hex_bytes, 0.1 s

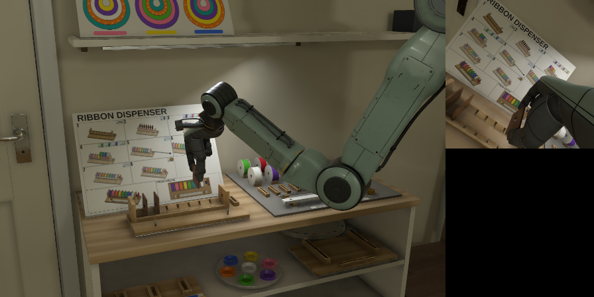R -74 415 1209, -2 100 8, -35 -8 93, 28, tips 20 24 149, 19 88 150, 8 54 76, -13 51 67. Base. Camera 542, 0 28 96, 100 0 0

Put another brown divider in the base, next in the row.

90A7D981D7E38047F6E31800800800800800800800800800800800800800800800
